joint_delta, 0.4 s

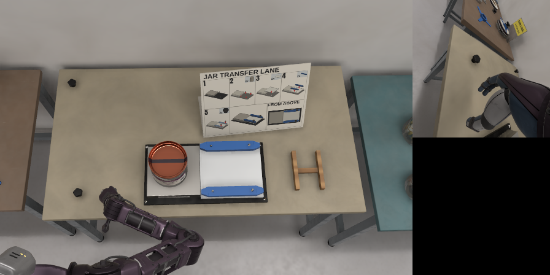R joints 23 48 -59 123 24 -66 15, 380 -119 73, 7 -25 -97, 68 72 -13, 54, tips 12 6 104, 20 72 105, 6 72 105, -8 34 55, -18 33 50. Torso joints 829. Base. Camera -5 -386 1608, 37 -5 -93, -8 -100 3

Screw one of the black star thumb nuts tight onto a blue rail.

R592355464355635546378499t500500500i500501500m500500500r500500500l500500500 B500500500
